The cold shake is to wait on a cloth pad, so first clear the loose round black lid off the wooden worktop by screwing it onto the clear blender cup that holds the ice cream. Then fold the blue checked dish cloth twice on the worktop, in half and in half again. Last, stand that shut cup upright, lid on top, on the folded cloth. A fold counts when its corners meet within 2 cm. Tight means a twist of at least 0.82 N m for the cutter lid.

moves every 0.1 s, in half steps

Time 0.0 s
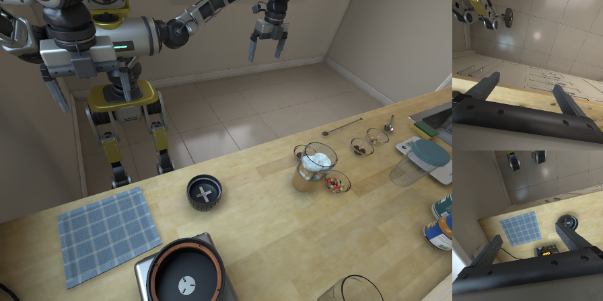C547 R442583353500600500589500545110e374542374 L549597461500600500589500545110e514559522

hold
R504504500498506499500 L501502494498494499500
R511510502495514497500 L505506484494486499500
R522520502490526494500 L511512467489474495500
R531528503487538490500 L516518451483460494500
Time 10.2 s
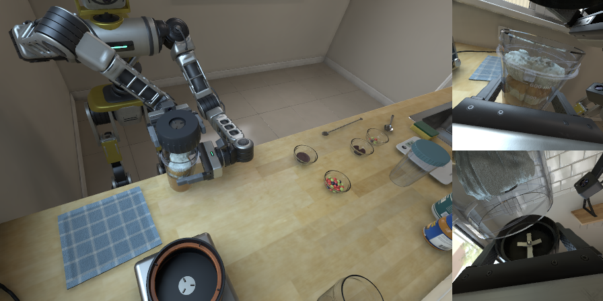C547 R486601350537474411591492540105e417561385 L479637353406514468468500595086e501640436

R492556505492504514500 L486508501
R493538503495502509500
R496520502497502505500
R498508499e498512492
R500502500
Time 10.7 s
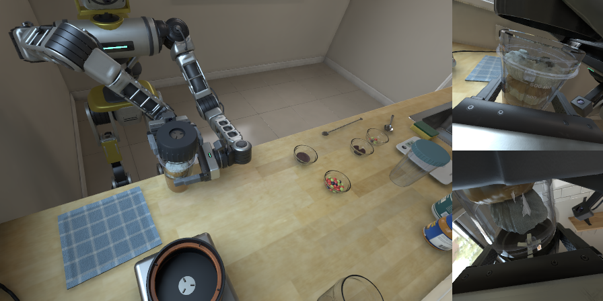C547 R485609350537472411592500539105e420569384 L478638353406513469469500595086e501640435

hold
hold
hold
R500500500
R498504499
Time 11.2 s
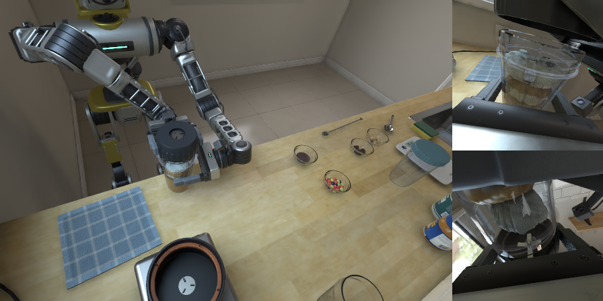C547 R485609350537472411592499539105e420569384 L478638353406513469469500595086e501641435

R497508501
R497510501
R497510501
R500510500
R500510500
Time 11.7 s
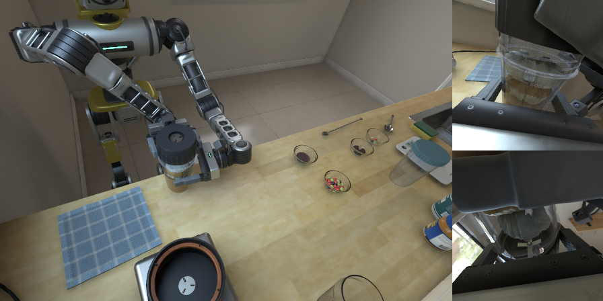C547 R484612350537472411592500539105e420571384 L478638353406513469469500595086e501641435

R500510500
R500508500
R500510500
hold
R500502500
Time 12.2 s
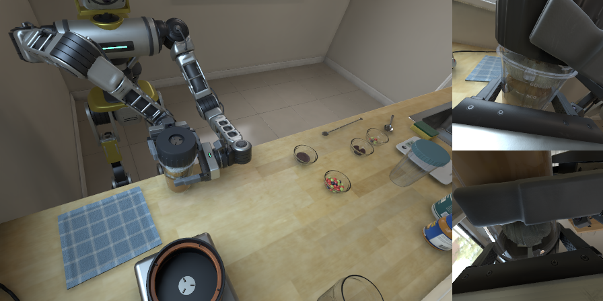C547 R484614350537472411592500539105e421573384 L478638353406513469469500595086e501641435

hold
R500502500
R500502500500500500510
hold
R500498500
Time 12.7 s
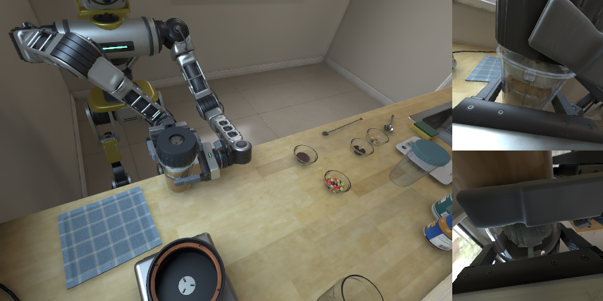C547 R484614350537472411592500539110e421573384 L478638353406513469469500595086e501641435

R500492500506500501500
R499488502515500507500
R499488502528500512500
R498486499539500517500
R498488499547500519500
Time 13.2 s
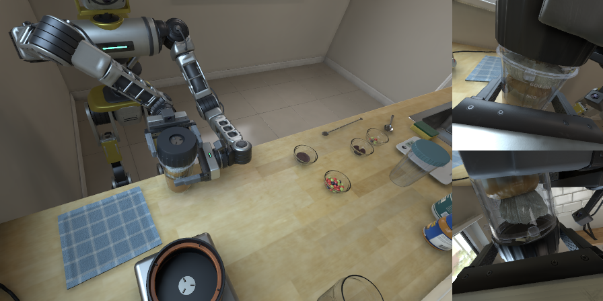C547 R484611350539498408592500539110e415565381 L478638353406513469469500595086e501641435

R500494500550500521500
R502502501553500521500
R502506501555500522500
R500506500554500523500
R499508502552500522500
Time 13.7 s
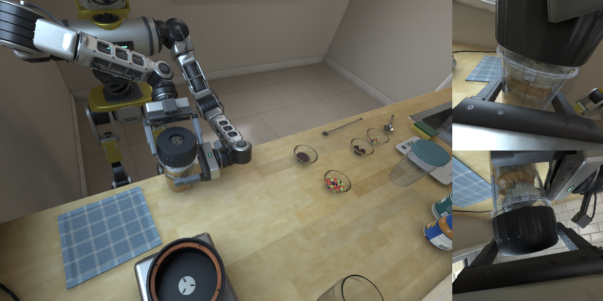C547 R484612350533550420592500539110e403557375 L478638353406513469469500595086e501641435

R498510503552500522500
R498510503555500522500
R497510505555500522500
R496510507552498522500
R495510509552498522500
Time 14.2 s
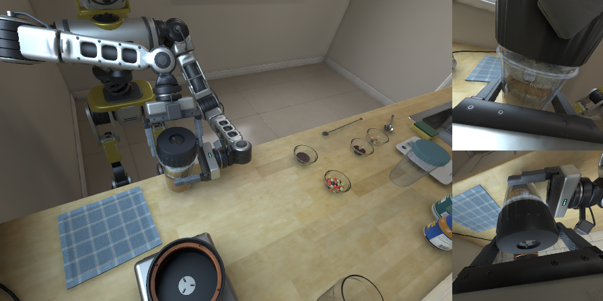C547 R484614352519587455592500539110e401561371 L478638353406513469469500595086e501641435

R495510511554500523500
R496508510551500524500
R496506510546500521500
R496504507537500516500
R497504505527500509500
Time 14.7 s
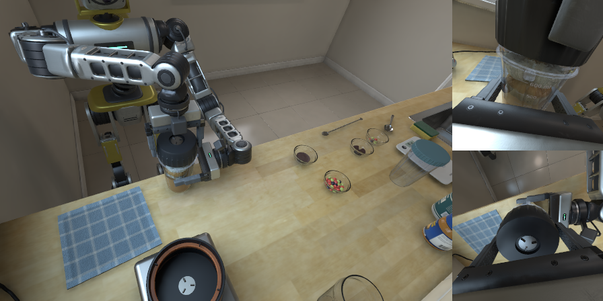C547 R483616354503600493592500539110e412570374 L478638353406513469469500595086e501641435

R498502503515500507500
hold
hold
hold
hold
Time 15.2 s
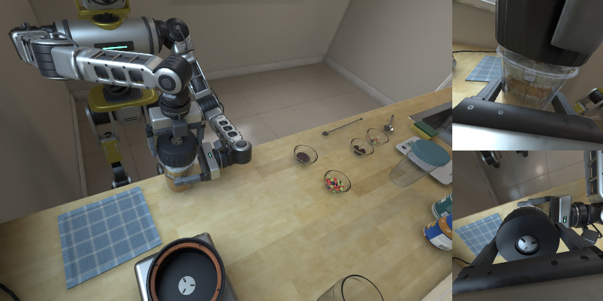C547 R482616355500600500592500539110e415572377 L478638353406513469469500595086e501641435

R501500498500500500460
R501500498500500500460
R500500500500500500490
R498500499500500500490
R498500499500502500490
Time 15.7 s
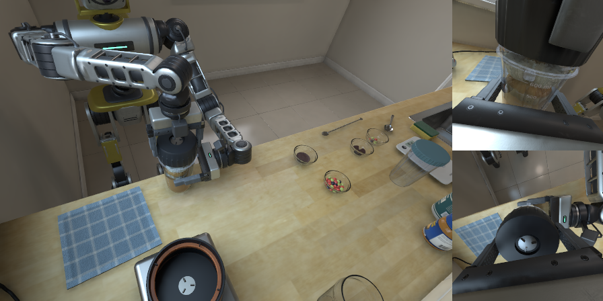C547 R482616354500600500592500539105e415572377 L478638353406513469469500595086e501641435

R500500500500530500500
R500500500500572500500
R500502500500596500500
R500502500500600500500 L500500500501500498500
R500502500500600500500
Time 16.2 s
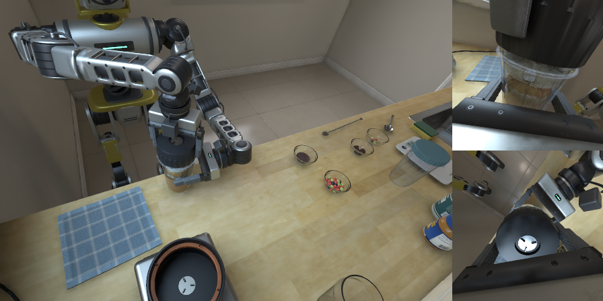C547 R483616354500600500597500478105e415572377 L478638353406513469469500595086e501640435

R500502500500600500500
R498502499500602500500
R498502499500602500500
R500502500500602500500
R500502500499600502500
